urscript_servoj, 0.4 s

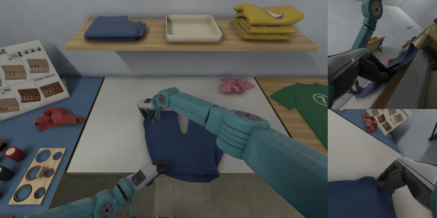R joints 65 -7 -80 34 77 -33 -23, 576 85 22, 4 5 -100, 57 82 7, 0, tips 14 36 124, 20 49 125, 5 50 125. L joints 13 38 -71 103 72 22 -48, 330 1 27, 48 -56 -67, -43 51 -74, 0, tips 15 -36 125, 21 -50 125, 5 -48 126. Torso joints 353. Base. Head 0 50. Camera 131 0 605, 65 0 -76, 0 -100 0
servoj([1.1307, -0.1204, -1.3877, 0.5853, 1.3391, -0.5836, -0.3994]) # right
rq_move(255) # right
set_thumb([0.014, 0.036, 0.124]) # right
set_index([0.020, 0.049, 0.125]) # right
set_middle([0.005, 0.050, 0.125]) # right
servoj([0.2195, 0.6560, -1.2358, 1.8000, 1.2509, 0.3895, -0.8397]) # left
rq_move(255) # left
set_thumb([0.015, -0.036, 0.125]) # left
set_index([0.021, -0.050, 0.125]) # left
set_middle([0.005, -0.048, 0.126]) # left
set_torso([0.353])
set_base([0.000, 0.000, 0.0000])
set_head([-0.0005, 0.8669])

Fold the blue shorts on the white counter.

servoj([1.1686, -0.0012, -1.4195, 0.8133, 1.2529, -0.6358, -0.2156]) # right
set_thumb([0.018, 0.058, 0.117]) # right
set_index([0.019, 0.035, 0.119]) # right
set_middle([0.005, 0.044, 0.122]) # right
servoj([0.0950, 0.6230, -1.0603, 1.9115, 1.5818, 0.2257, -1.2933]) # left
set_thumb([0.018, -0.061, 0.114]) # left
set_index([0.019, -0.032, 0.117]) # left
set_middle([0.005, -0.040, 0.121]) # left
set_base([0.000, 0.000, -0.0001])
set_head([-0.0012, 0.8644])
